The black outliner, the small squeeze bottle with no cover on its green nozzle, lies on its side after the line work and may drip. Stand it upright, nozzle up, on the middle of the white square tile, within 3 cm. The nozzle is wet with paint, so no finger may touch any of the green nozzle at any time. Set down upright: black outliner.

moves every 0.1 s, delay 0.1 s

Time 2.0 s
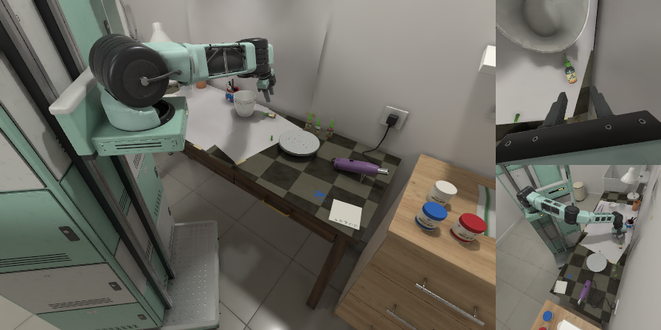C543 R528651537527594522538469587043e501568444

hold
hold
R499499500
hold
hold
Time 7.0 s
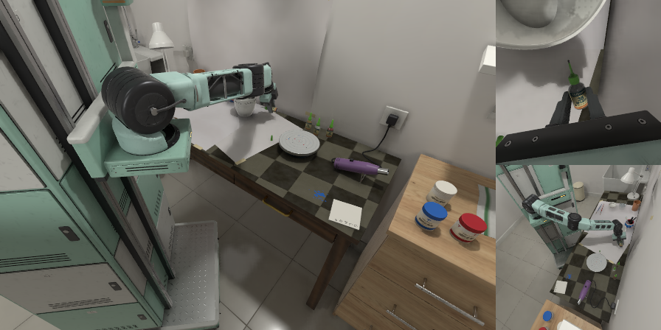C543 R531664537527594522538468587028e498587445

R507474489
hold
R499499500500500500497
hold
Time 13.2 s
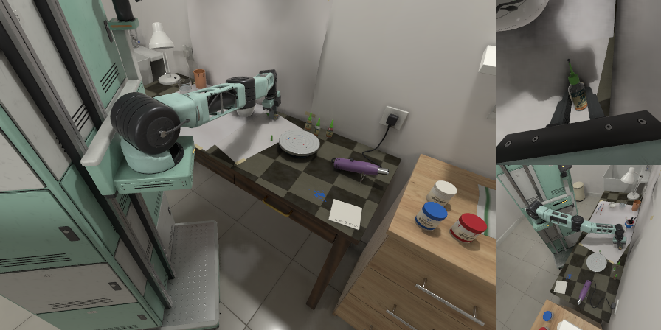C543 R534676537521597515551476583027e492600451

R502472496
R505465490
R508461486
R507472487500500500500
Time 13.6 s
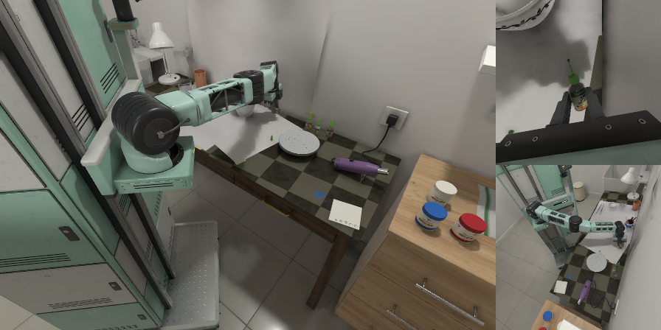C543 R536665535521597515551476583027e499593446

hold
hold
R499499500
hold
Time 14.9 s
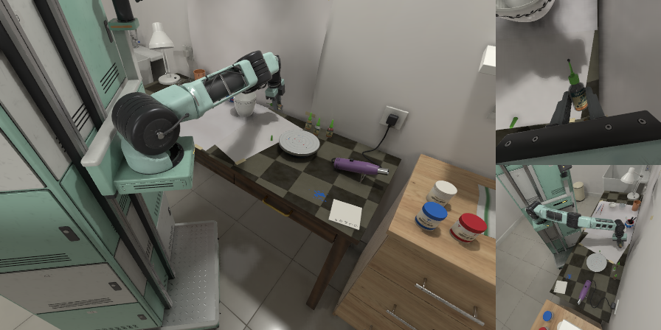C543 R537660533521597515551476583027e501580445

Re490487508
Re489488509
Re489489507
Re489491508
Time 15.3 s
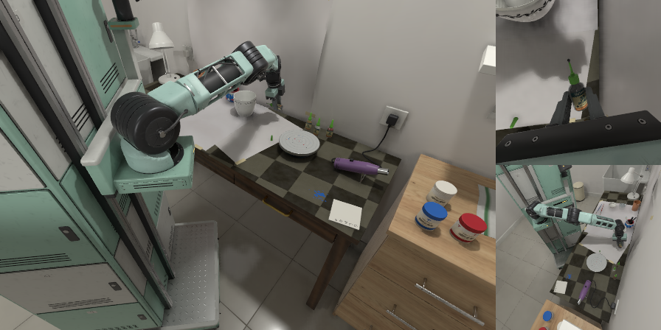C543 R537660532521597515551476583027e498575448

R500498497501501500500e493488504
R504492486506504501500
R508486472511508502500
R512483460515511503500
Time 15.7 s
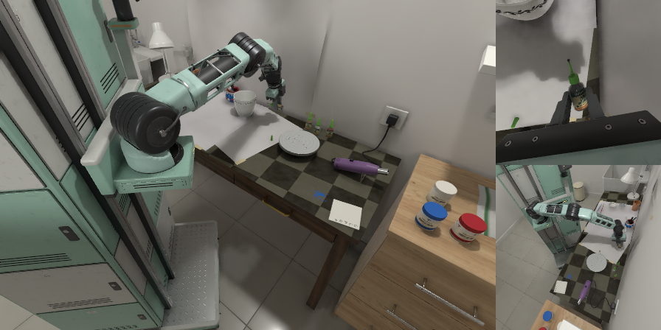C543 R538659530522596519554472580027e496568449

R510486456516511505500
R512489454516511505500
R512491453516511506500
R512492454516512506500
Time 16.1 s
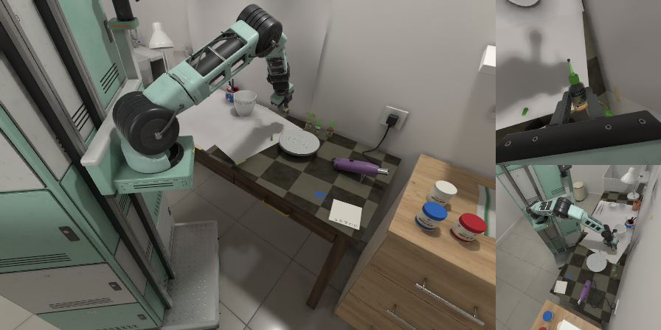C543 R543654513520591536566460563027e504548433

R513493453516512506500
R513494453516512506500
R513494453516511507500
R514495453516511507500
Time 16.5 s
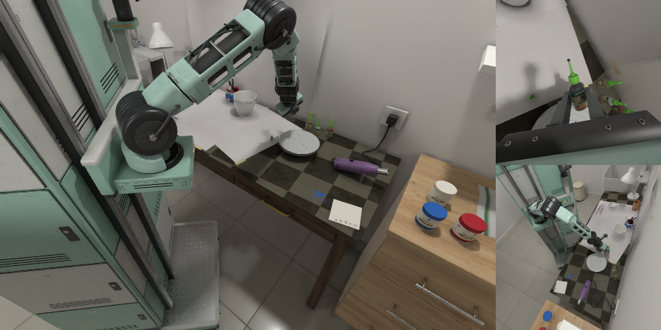C543 R548651495520583551579455542027e510538418

R514496452517511507500
R513496452517512506500
R514496451516512507500
R513497452516512506500
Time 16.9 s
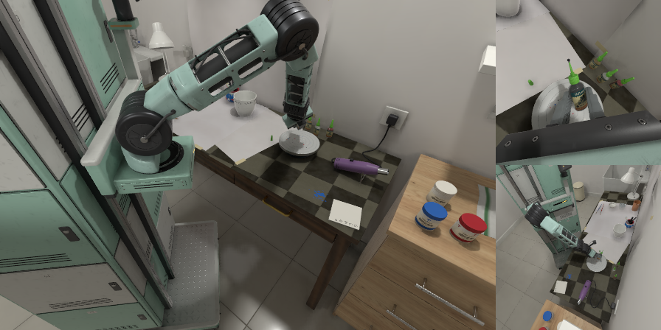C543 R554650476523572565587455519027e519537397

R515497450516512506500
R515498450516512506500
R515498450516512506500e508527425
R515499450516513505500e503531426
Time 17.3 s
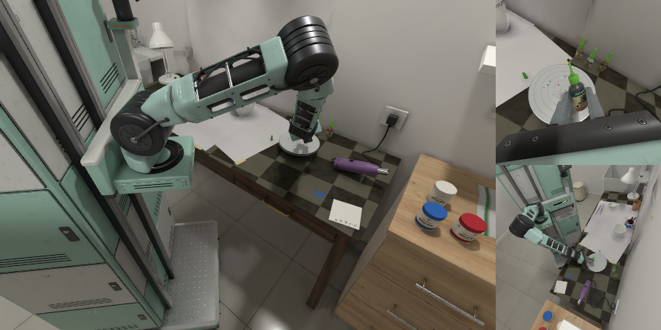C543 R560649457529560575592462496027e525542371

R515499449516514504500e497531429
R516499449515514503500
R516500448515514503500
R517501448515514502500
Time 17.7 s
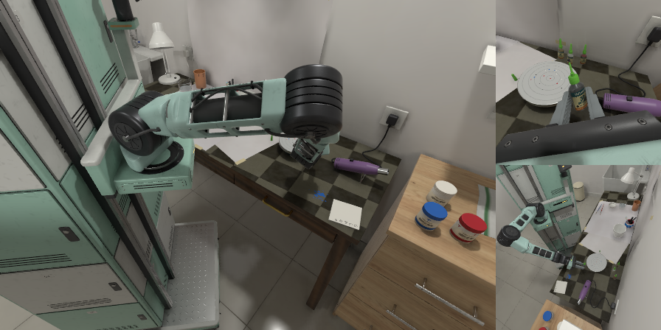C543 R566649437540546579591470471027e524554344

R517502447515515502500
R517503448514516501500
R516503449513516501500
R516505449513516500500
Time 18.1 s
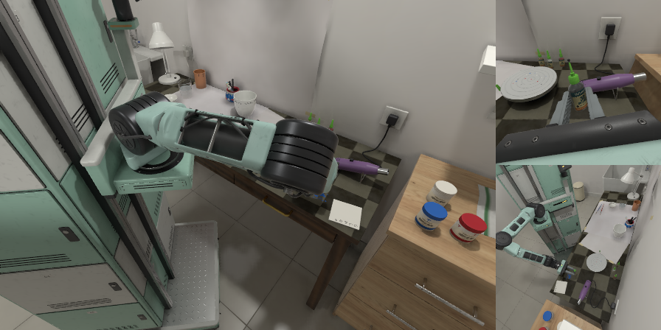C543 R573650417555532577583480449027e517566323

R516507447513517500500e479530468
R516510449513517499500e479530471
R516512450512517499500e480532475
R515516452511517499500e481534479
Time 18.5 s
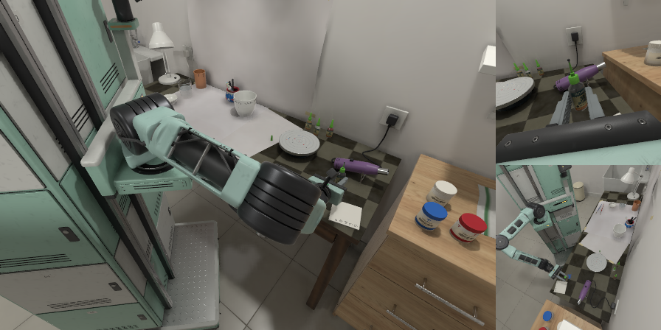C543 R580653397571519568570491429027e509577310

R514521454511517499500e482536483
R510525466508512500500
R506526478
R502526490
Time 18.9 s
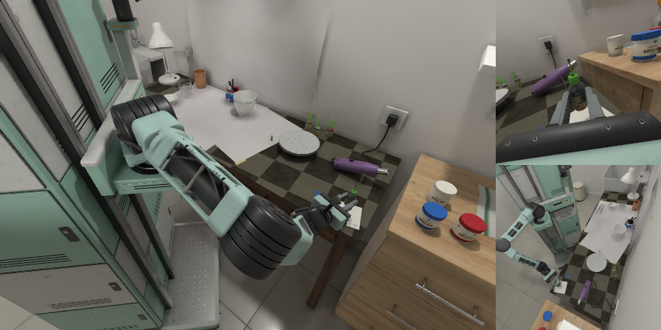C543 R585662381583511555555500417027e503590303

R500521497
R499515500
R499511501
R499506501
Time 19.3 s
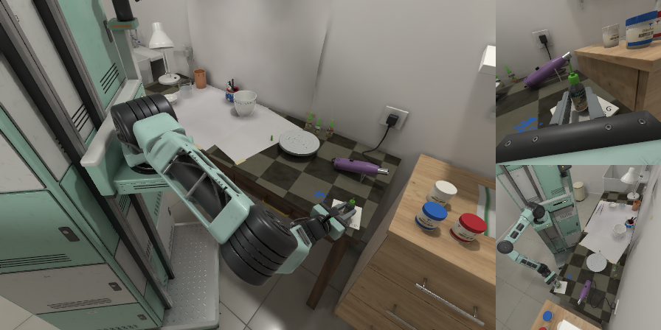C543 R585670379583511555555500416027e502597304

R499502501
hold
hold
R499501501500500500523
hold
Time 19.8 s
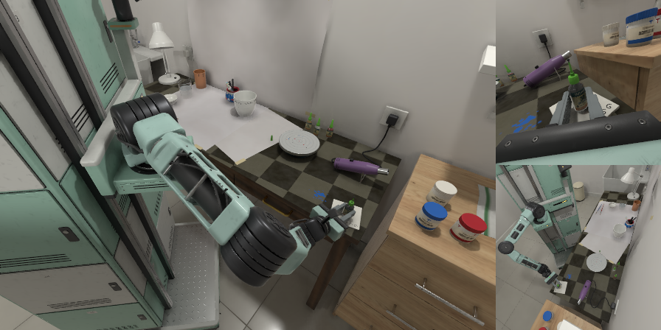C543 R585671379583510555555500416027e502599305

hold
R499501501499500501500
hold
hold
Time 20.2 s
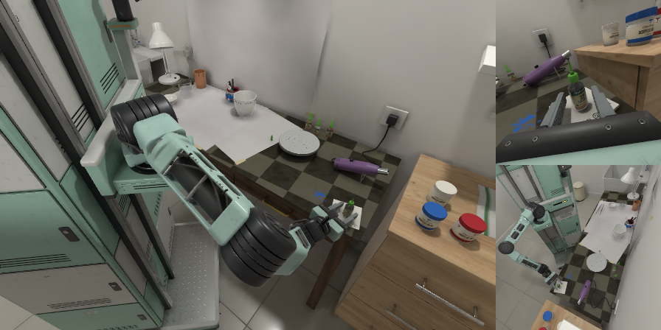C543 R585671379583510554555500416050e502600305

R495496498500500500540
R484493491500500500540
R473487483500500500530
R467481479
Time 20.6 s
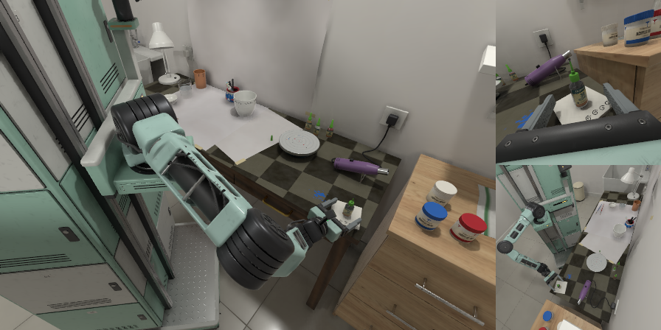C543 R581670377583510554555500416105e501598303

R466474479
R469467481e478463480
R476467486e483465486
R487479493e490477492
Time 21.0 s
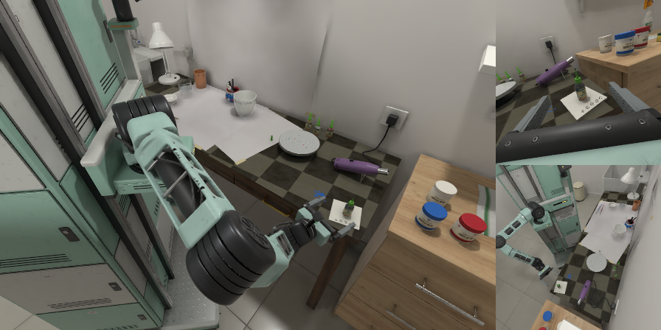C543 R569660369583511554555500416110e491588294

Re496492497
hold
hold
hold
hold
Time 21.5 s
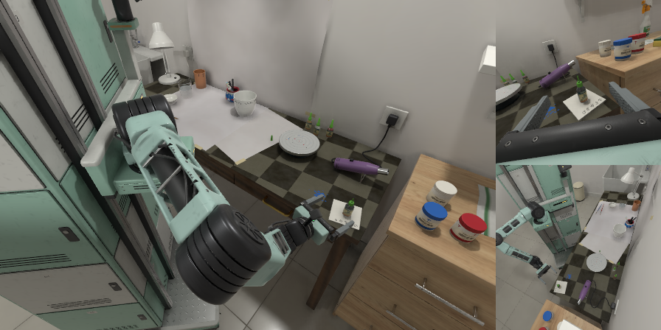C543 R567657367583510554555500416110e489583293

hold
R500499502
hold
hold
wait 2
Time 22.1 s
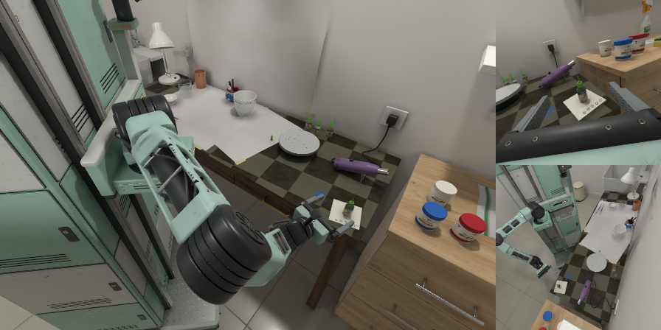C543 R568657368583510555555500416110e489583293

hold
hold
hold
hold
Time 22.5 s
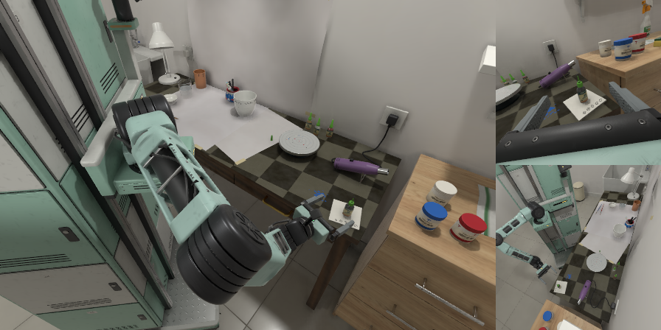C543 R568657368583510555555500416110e489583293

hold
hold
hold
hold
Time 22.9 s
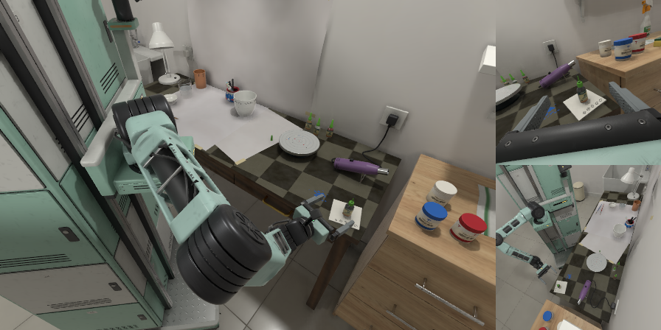C543 R568657368583510555555500416110e489583293

done
